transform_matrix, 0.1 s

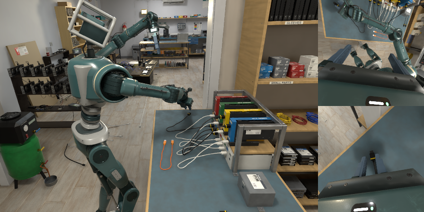R 679 -36 884, 57 24 -79, 40 -91 1, 26. L 453 10 1330, -9 -43 -90, -59 -71 40, 110. Base. Camera -287 -1109 1514, 51 77 -39, 83 -56 -3
right matrix: 0.720 0.403 0.565 0.679 0.324 -0.915 0.241 -0.036 0.614 0.009 -0.789 0.884; gripper: 0.026
left matrix: 0.805 -0.586 -0.093 0.453 -0.564 -0.706 -0.429 0.010 0.186 0.398 -0.898 1.330; gripper: 0.110
base: 0.000 0.000 0.000

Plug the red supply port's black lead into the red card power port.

right matrix: 0.710 0.417 0.568 0.681 0.337 -0.909 0.246 -0.034 0.619 0.016 -0.785 0.875
left matrix: 0.805 -0.586 -0.094 0.453 -0.564 -0.706 -0.429 0.010 0.185 0.398 -0.898 1.330
